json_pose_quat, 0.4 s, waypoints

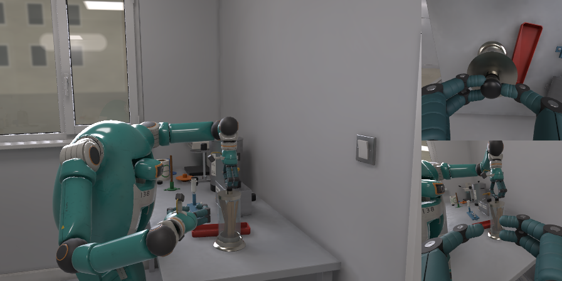R 417 -253 254, 1 100 1, 100 -1 0, 21, tips 0 -20 129, 12 18 131, -12 18 130. L 446 75 233, 0 0 -100, -49 87 0, 18, tips 0 19 129, 12 -16 131, -12 -16 131. Base. Camera 772 -1251 614, -28 95 -15, 96 28 -2
{"right": {"position": [0.417, -0.253, 0.254], "rotation": [0.499, -0.499, -0.498, -0.504], "gripper": 0.021, "thumb": [0.000, -0.020, 0.129], "index": [0.012, 0.018, 0.131], "middle": [-0.012, 0.018, 0.130]}, "left": {"position": [0.446, 0.075, 0.233], "rotation": [0.000, 0.256, -0.967, 0.002], "gripper": 0.018, "thumb": [0.000, 0.019, 0.129], "index": [0.012, -0.016, 0.131], "middle": [-0.012, -0.016, 0.131]}, "base": [0.000, 0.000, 0.000]}

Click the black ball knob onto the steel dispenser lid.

{"right": {"position": [0.417, -0.253, 0.253], "index": [0.012, 0.019, 0.131]}, "left": {"position": [0.446, 0.075, 0.235], "gripper": 0.003, "thumb": [0.000, -0.004, 0.114], "index": [0.012, 0.005, 0.119], "middle": [-0.012, 0.004, 0.119]}}
